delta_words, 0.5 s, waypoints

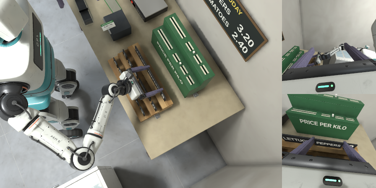R 79 1214 411, 74 54 39, 47 -1 -88, 121. L -199 796 558, 42 20 -88, -81 -35 -47, 128. Base. Camera 1312, 1 96 27, 100 -2 0

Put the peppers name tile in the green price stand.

R right 0 tipaway 0 close 13 L right 0 B500500500
